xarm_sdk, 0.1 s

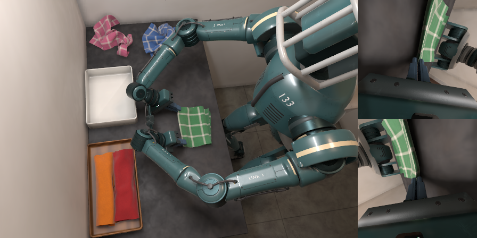R 377 -133 32, -75 10 -65, 65 1 -76, 2. L 380 18 31, -74 -10 -66, -66 -1 75, 5. Camera 511 372 1063, -12 -40 -91, -99 15 6
right.set_servo_cartesian([376.9, -133.4, 32.3, -130.7, -4.1, 85.8])
right.set_gripper_position(19)
left.set_servo_cartesian([379.9, 17.7, 31.2, 131.5, -3.6, -85.4])
left.set_gripper_position(37)

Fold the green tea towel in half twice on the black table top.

right.set_servo_cartesian([389.9, -133.6, 31.2, -130.7, -3.8, 85.8])
right.set_gripper_position(0)
left.set_servo_cartesian([392.1, 17.9, 31.2, 131.7, -3.5, -85.5])
left.set_gripper_position(52)
